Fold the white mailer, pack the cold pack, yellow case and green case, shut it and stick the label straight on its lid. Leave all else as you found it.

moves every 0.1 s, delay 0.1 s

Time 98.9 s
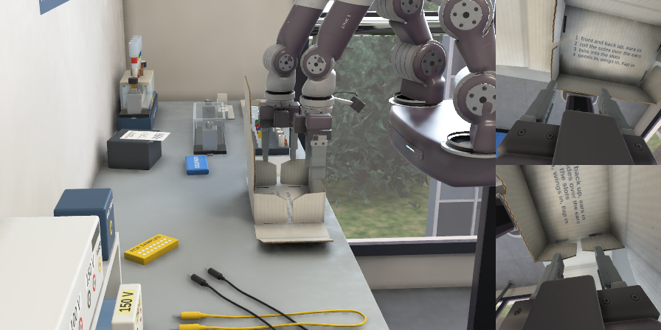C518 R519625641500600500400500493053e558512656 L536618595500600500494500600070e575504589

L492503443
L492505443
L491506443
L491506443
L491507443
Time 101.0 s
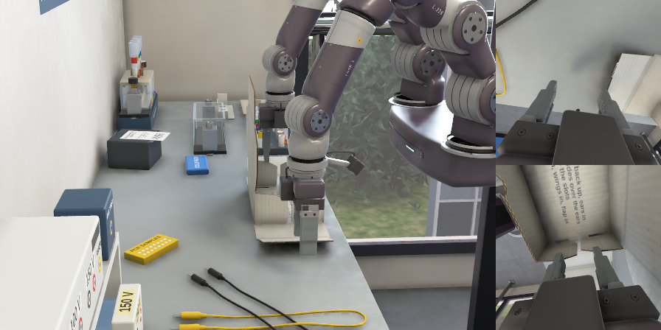C518 R519625641501600500400501494048e558512656 L527632535500600500494500600070e562518554

L500512505
L500496510500500501500
L500477517
L499461524
L499456532
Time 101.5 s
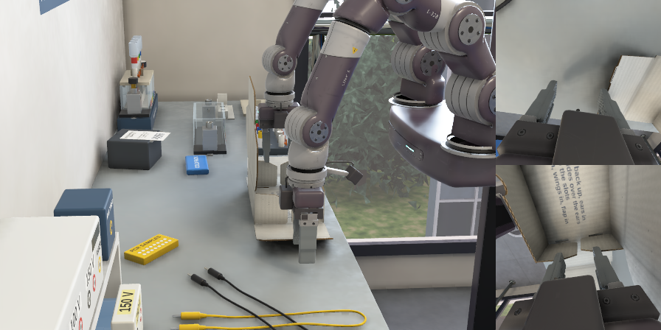C518 R519625640501600500400501494048e558512656 L527634539500600500494500600069e561518556

L498457538
L498463544
L497470548
L497478551
L497487553
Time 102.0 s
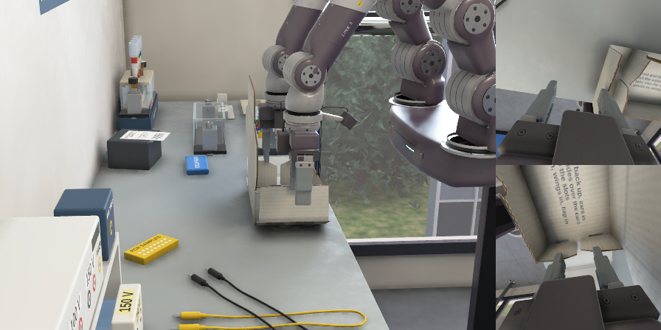C518 R519625640501600500400501494048e557513656 L526615558500600499494501600070e571506570

L497497551
L498506547
L498516539
L499524529
L499530519
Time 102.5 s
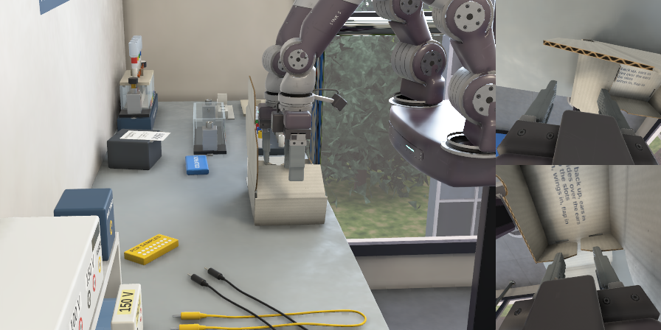C518 R519625640501600500400501494048e557513656 L524614582500600499494501600070e571505581

L500532511
R500504501500500500500 L500532504
L500531498
L501531495
L501530494
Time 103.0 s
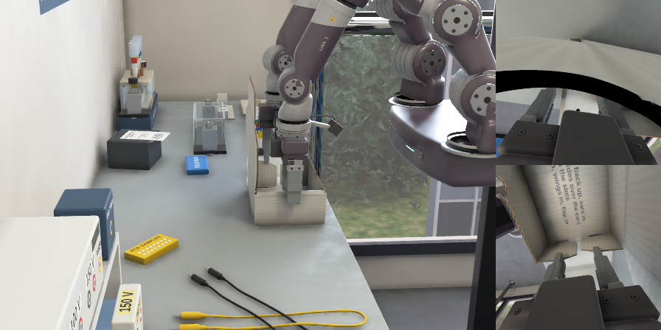C518 R519625640500600499400500494048e558512656 L524629587500600500494500600070e561514584

L501522494
hold
L501502499
L500500500
hold
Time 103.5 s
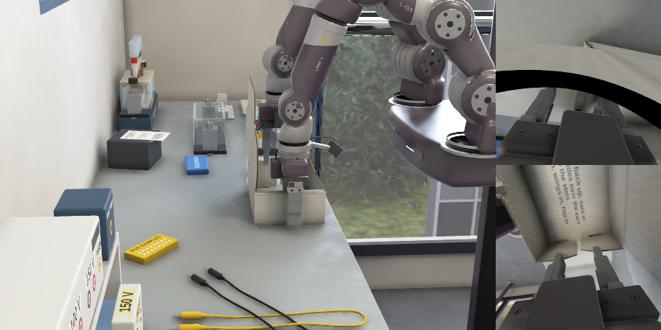C518 R519625641501600499400500494048e558512656 L524638585500600500494500600070e556519583

L500500500500500500460
L500500499500500500460
L500501499500500500460
L500500499500500500475
L501500499
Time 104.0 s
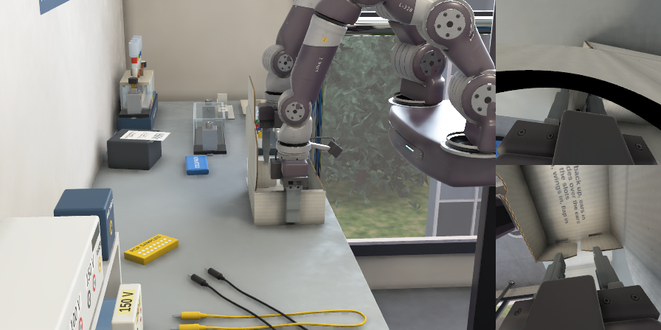C518 R519625641500600499400500494048e558512656 L524639585500600500494500600026e556519583

R501505500
L501502500
L501505500500500500496
L501508500500500500504
L501511500
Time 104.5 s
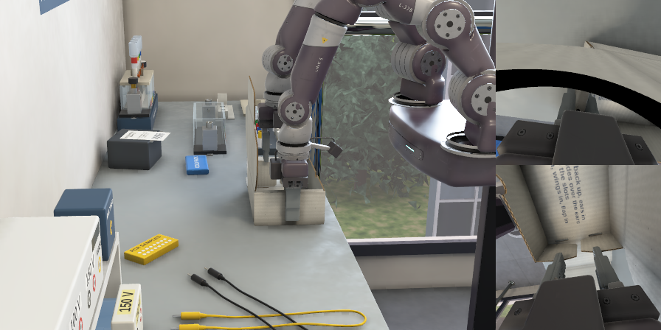C518 R519625641500600499400500494048e557512656 L524639585500600500494500600013e556520583

L501513500
L501515500
R501501500
R501495500 L501510500
R500492500 L501509500
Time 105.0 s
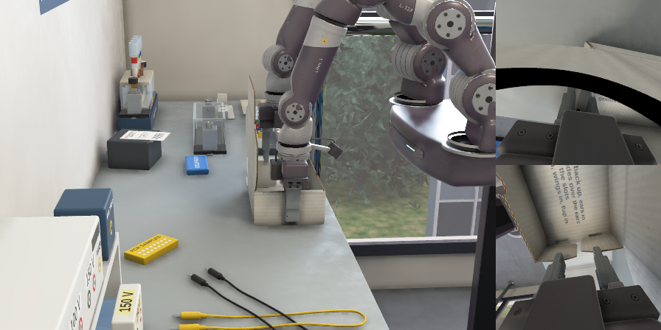C518 R519625641500600499400500494048e557513656 L524639585499600500494500600013e556520583

hold
R499497500
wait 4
R499500499
hold
R499501499
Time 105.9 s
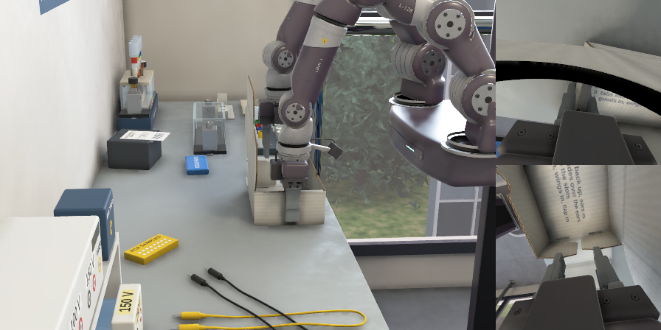C518 R519623641501600500400501494048e559511657 L524639585499600500494500600013e556520583

hold
hold
R500492507500507500460
R500486515500517500460
R501488525501528500469
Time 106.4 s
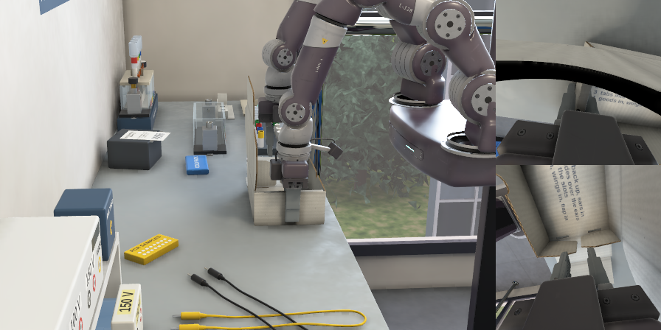C518 R519621642500600499400500500015e559511657 L524639585499600500494500600013e556520583

R501493532501536500500
R501497536501541500500
R500499537501542500500
R499500537501542500500
R498500537501542500500
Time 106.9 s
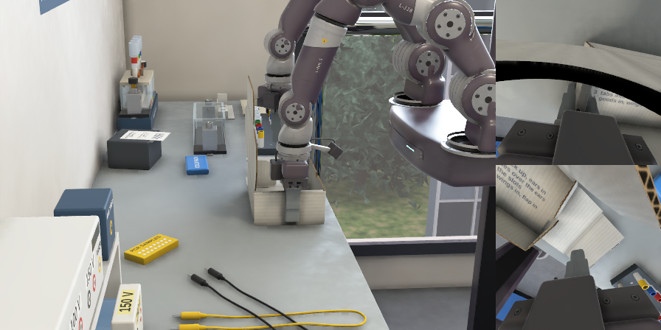C518 R519618660500600500422500562000e562507666 L524639585499600500494500600013e556520583

R497501538501542500500
R496501537501542500500
R495502533501538500500
R496503527501532500500
R498512516501519500500
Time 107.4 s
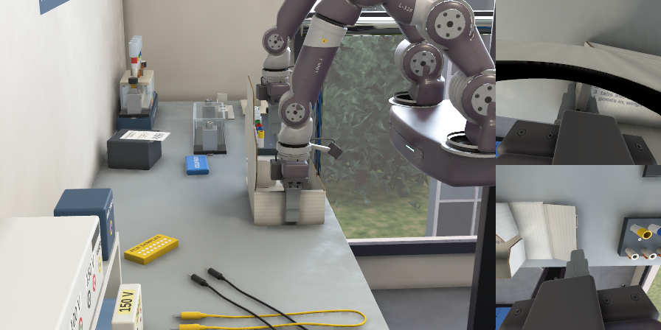C518 R518619678500600500482500598000e561507676 L524639585499600500494500600013e556520583

R499521505
R500530498
R500534496
R500532497
R500526497
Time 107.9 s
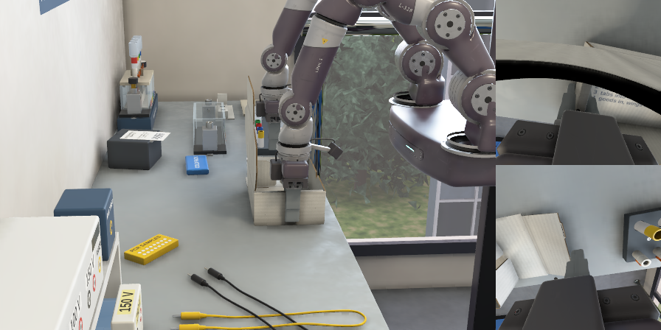C518 R517632680500600500493500600000e554514678 L524639585499600500494500600013e556520583

R500508492
R501489487
R501471481
R501461475
R501458467
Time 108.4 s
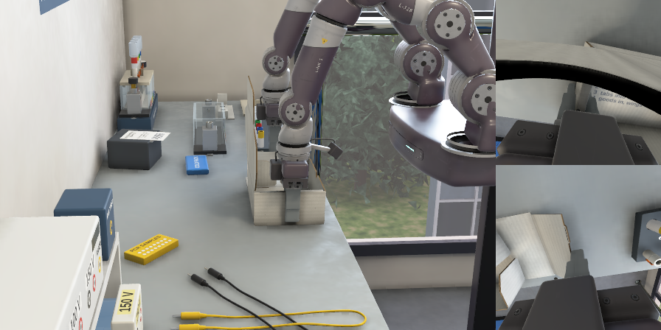C518 R518629674500600501493499600000e553514675 L524639585499600500494500600013e556520583

R502461460
R502468454
R502475454
R501485469
R500494487
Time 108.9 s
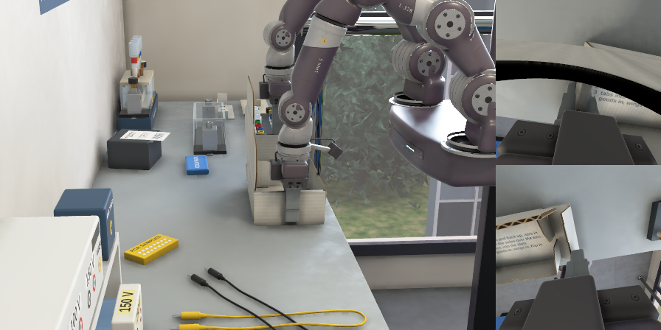C518 R519612654500600501493499600000e565505665 L524639585499600500494500600013e556520583

hold
hold
R499500499500500500540
R499500499500500500540
R499500499500500500540
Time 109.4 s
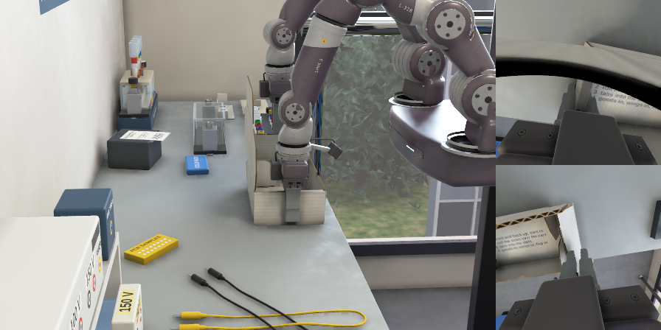C518 R519611652500600501493500600024e566505664 L524639585499600500494500600013e556520583

R499500499500500500531
hold
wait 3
R500500499
R500498496
R500498490500501500500
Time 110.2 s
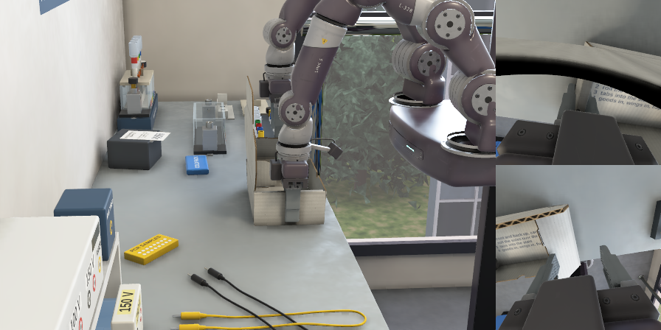C518 R519611652500600500493500600070e566505664 L524639585499600500494500600013e556520583

R501503478
R501511467
R501521468
R501527476
R501531486
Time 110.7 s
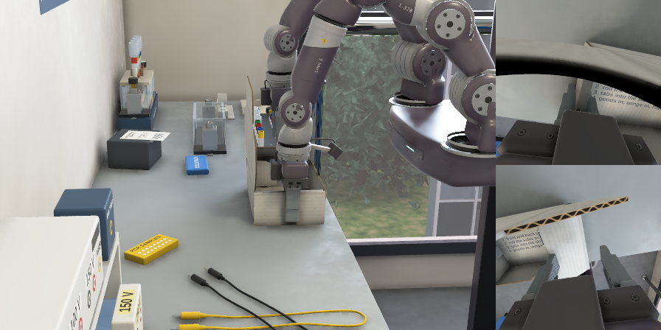C518 R520615641500600501494499600070e563508658 L524639585499600500494500600013e556520583

R501533493
R500532500
R500531505
R500532507
R500530508
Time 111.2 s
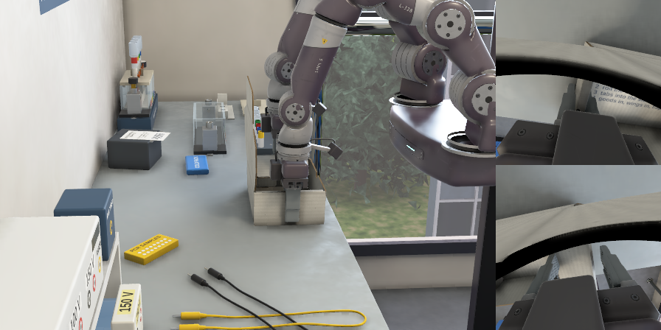C518 R520630638499600499494501600070e556516654 L524639585499600500494500600013e556520583

R500517506
R500506503500500500500
hold
hold
R500499500500499500460
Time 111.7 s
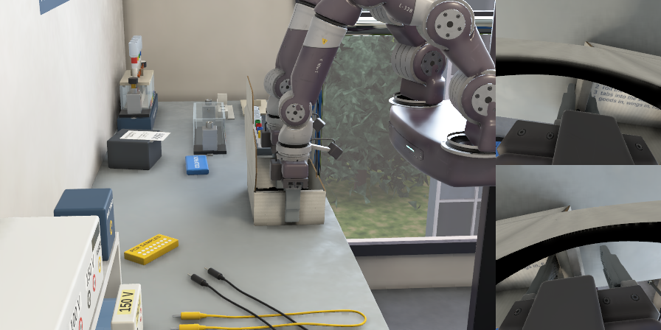C518 R520638640500600500494500600070e551521653 L524639585499600500494500600013e556520583

R500499500501499500460
R500500500501500500460
R500500500500500500469
hold
R500501501 L502508500
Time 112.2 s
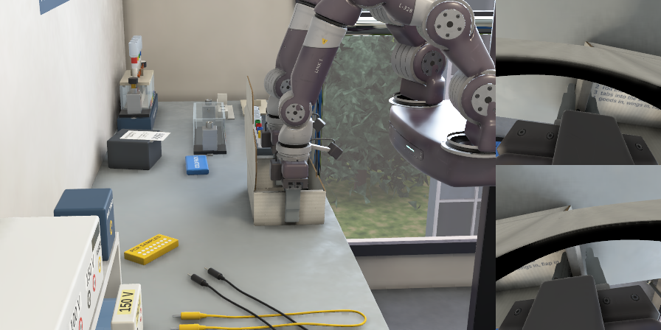C518 R520638639500600500493500600014e552521653 L524639585499600500494500600013e556520583

R500503501
R500506501
R500509501500500500496
R500512501500500500504
R500514501
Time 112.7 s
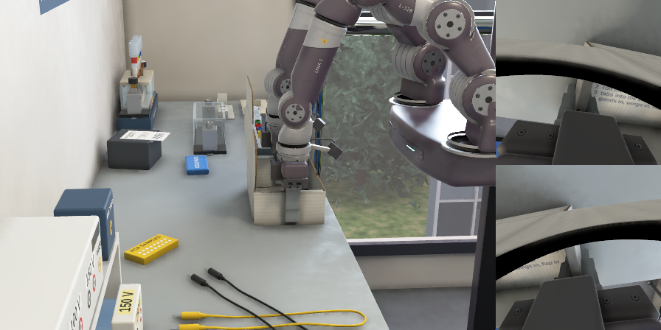C518 R520638640500600500493500600013e551521653 L524639585499600500494500600013e555520583

R500515501
R500512501
R500510501
R500509501
hold
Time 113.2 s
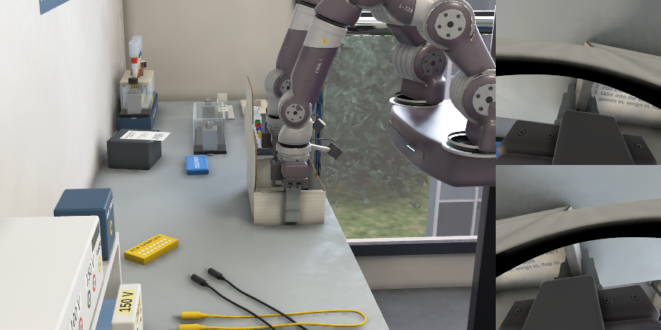C518 R520638639499600500493500600013e551521653 L524639585499600500494500600013e555520583

hold
R500507501501500499540 L502506500500500499517
R500504501501500499540 L502504500
R500487500500500500540 L500498500
R502469501500500500527 L501486500
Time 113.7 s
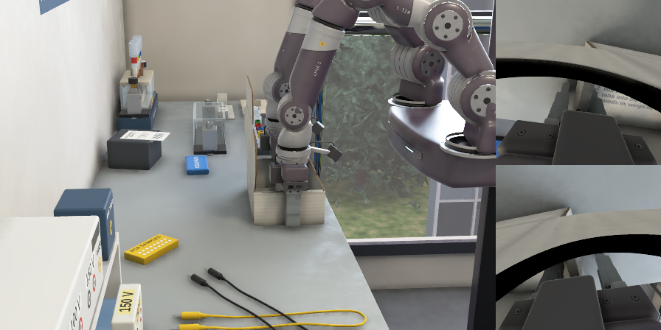C518 R519640640500600500494500600068e551522653 L524641585500600500494500600030e555521583

R503452506500504501500 L503478501
R501445515500510501500 L503474500
R495454534499521501500 L503470499
R491470551498531501500 L503466496501500500500
R487485559498538501500 L506467490502500501500
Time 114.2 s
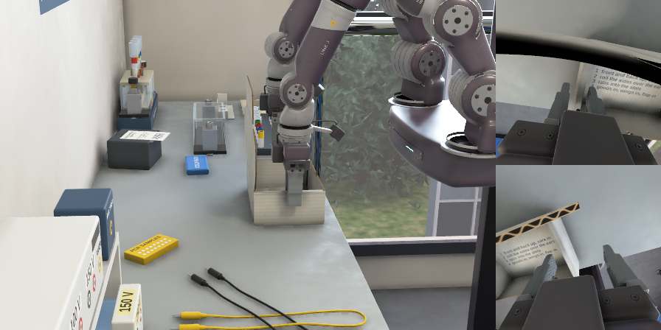C518 R518617649498600499514501599080e563508661 L525628584500600500494500600030e562513583

R482495558498540501500 L510470484502500502500
R470503550499541502500 L513477477503500504500
R457508540499541502500 L515484472504500505500
R445512526499538502500 L516492468504500505500
R437516516499535502500 L516496468504500504500
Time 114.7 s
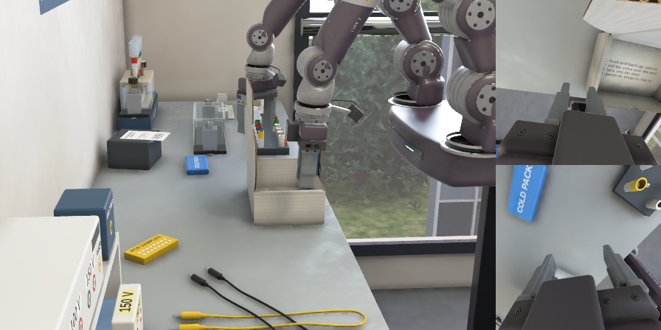C518 R503616674495600497575506566080e558510675 L530615574493600506494493600030e576504576

R434517511500533503500 L516498470504500504500e512495483
R436517509500531503500 L515498474503500504500e510496485
R445514506499526503500 L512499479502500503500e508498489
R458512505499520503500 L509500485501500502500e505500492
R477506503500512503500 L506500492e502500495
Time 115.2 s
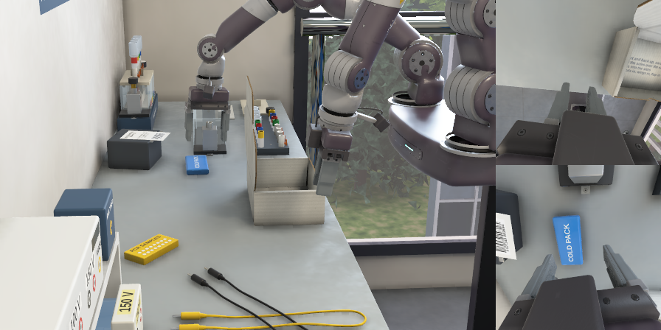C518 R472624679492600498598509519080e537530677 L537614561486598513495486599030e583501569

R492502501500505502500 Le500500498
R499500500 L502499499500500500500
hold
hold
hold
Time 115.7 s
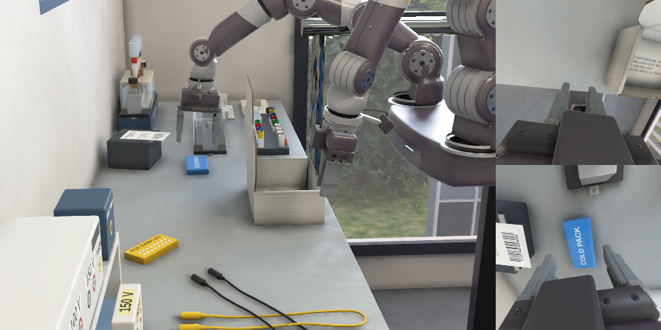C518 R468625679490599499599510512080e534535678 L538614560485598513495486599030e584501568

hold
hold
R502499500
hold
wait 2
R500513495
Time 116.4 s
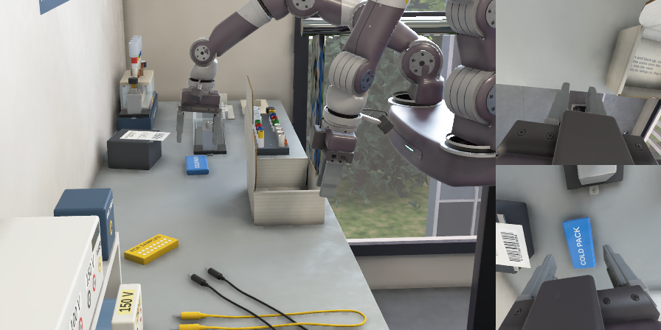C518 R468625679490599499599510512080e535535678 L538614560485598513495486599030e584501568

R499528491500499500500
R500535492
R500531496
R501519499
hold
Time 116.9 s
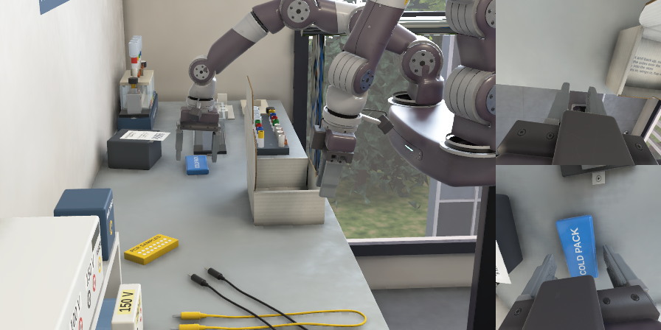C518 R467638676490600499599510513080e531543676 L538614559485598513495486599030e583501568

hold
R501499500
R501500500500500500472
hold
hold
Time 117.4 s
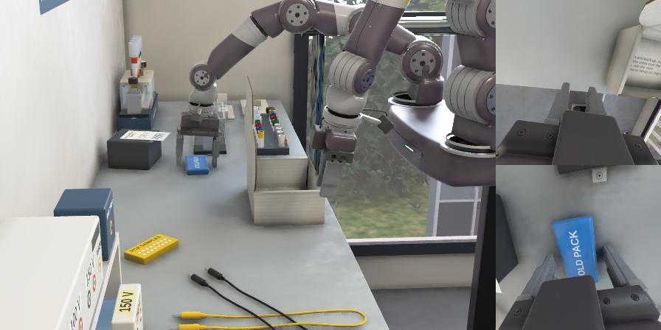C518 R467640676490599499599510513080e531544676 L538614560485598513495486599030e584501568

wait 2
R501498500500500500495
R501496500
R500486500
R503474500
R514462499500495500500
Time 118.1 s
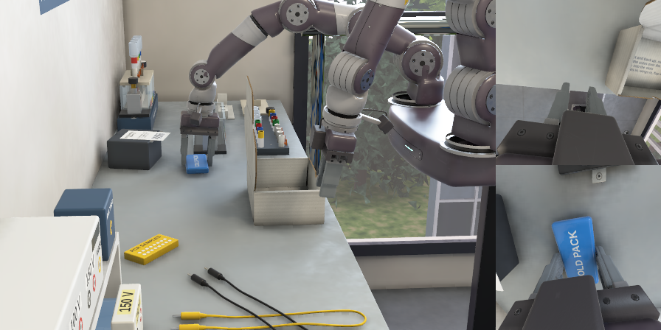C518 R467638676490599499599510513056e531543676 L538614560486598513495486599030e584501568

R528456497500489500500
R546464494500481499500
R560476490500474498500
R566485485500469498500
R567488480500465498500
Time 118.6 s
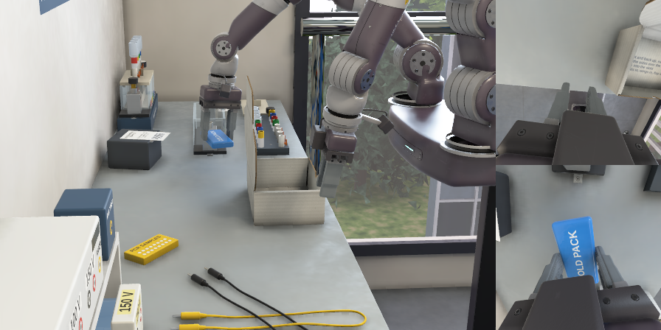C518 R484621674490599497592511537056e545521675 L538614560486598513495486599030e583501568

R565490474500462498500
R562491469500461498500
R555492459500461498500e527479483 Le501500500
R545494450500463498500
R528496442499470499500
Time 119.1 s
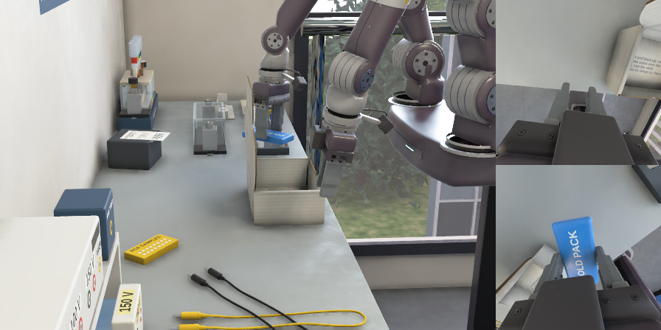C518 R516616660494600493551509586056e563506669 L538614560486598513495486599030e583501568

R512499435498477499500
R501500432498482499500
R497501431498484500500
R496501432498485500500
R496500434498486500500
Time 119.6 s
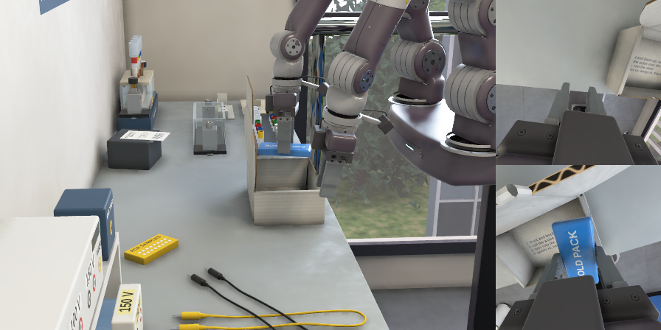C518 R522616627499600491512509599056e564508654 L538614559486598513495486599030e583501568

R496500445498488500500
R497500459498491500500
R499500478499495500500
R500499492499498501500
L501499502
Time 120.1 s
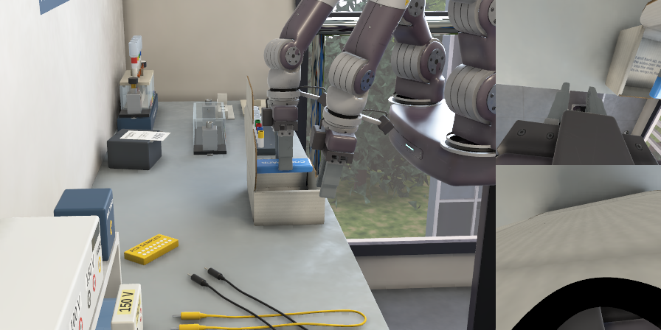C518 R520616603501600490494510599056e562514641 L538614559485598513495486599030e584501568

hold
hold
hold
R501512501
R502526501
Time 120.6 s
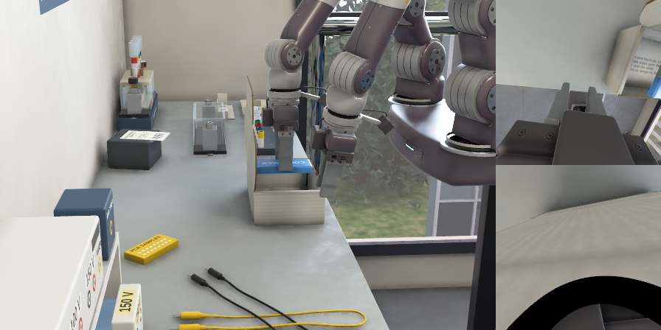C518 R520616602500599489494511599056e562514641 L538614559485598513495486599030e584501568

R502540501
R502545501500500500500
R502540502
R501529502
R501514501
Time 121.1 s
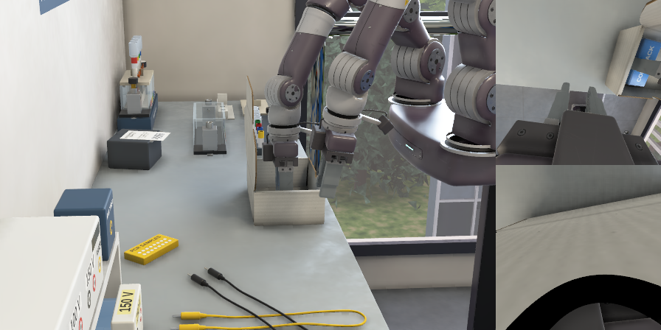C518 R521636602501599490494510599056e555525636 L538615559485598513495486599030e584501568

hold
R501499501
hold
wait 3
R501498502
hold
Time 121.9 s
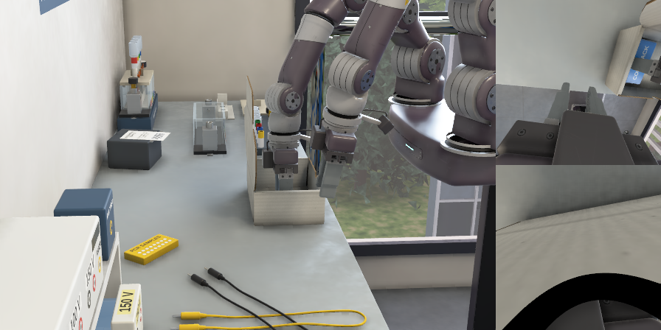C518 R521639602501599490494510599056e554527635 L538614559485598513495486599030e584501568

hold
hold
R501499500500500500510 L492500493500493500540
R501497500500500500509 L482501485500484499540
R500484500 L471502476500475498523
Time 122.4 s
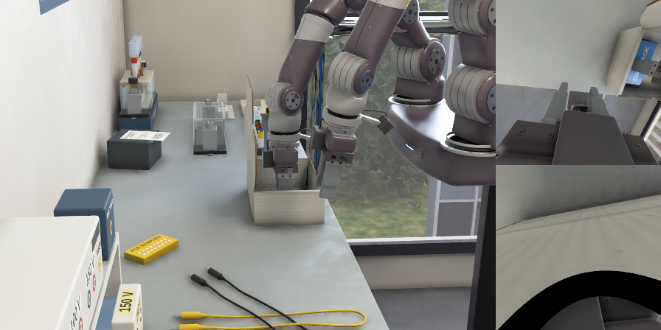C518 R521639603501599490494510599066e554527635 L537615558485598513491486599051e583502567

R500468502 L464503471500469498500
R500452506499499500500 L461503467500466498500
R501445515499497500500 L460503466500465498500
R502456536499493502500 L459502466500464498500
R504475558498489503500 L458502466499464498500
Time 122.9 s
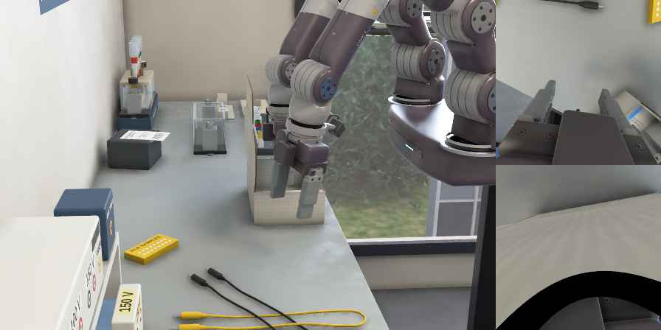C518 R520621605500599489492511599065e560516642 L519617543485599505442487580074e570509560

R504490570498487504500 L458503467499465498500
R504495572498487504500 L460503469499466498500
R504496571498487504500 L467502473499471498500
R504497569498487504500 L475501478499478499500
R504497560499489504500 L487500488499488500500
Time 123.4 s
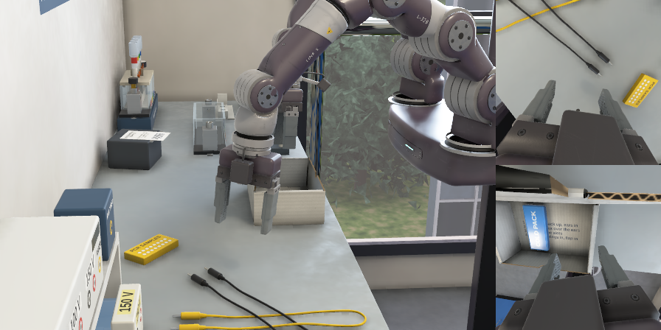C518 R521614638496599483470515594065e567505662 L498619526491600497406492533074e556523553

R504498547500491503500
R503499527 L500498500
L500499501500500501500
R501500502 L500499500
hold
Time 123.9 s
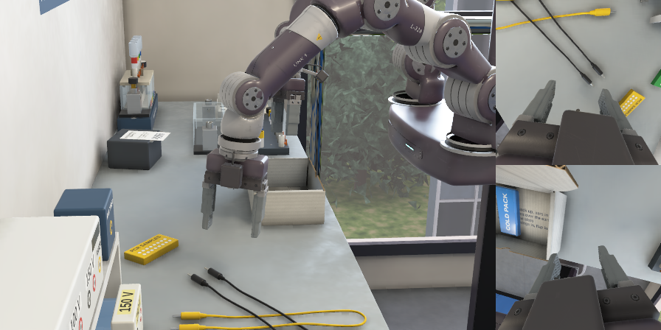C518 R522614657494598481458515589065e570503672 L494619523491599495403492522074e553526552

B500500499
B501504491
B503512476
B506521459
B508528445
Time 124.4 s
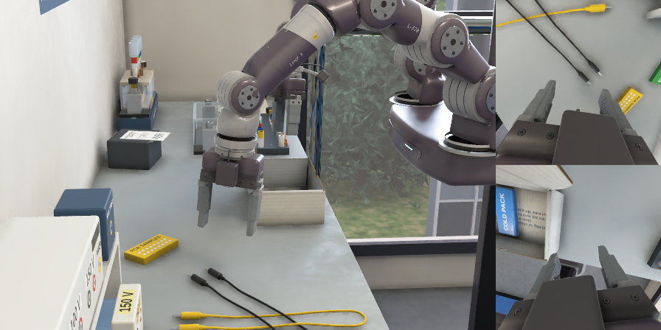C518 R523614659493598482460514591065e571503671 L491618525491599496404492525074e551526552

B509533435
B510535430
B510534431
B509530438
B507525449
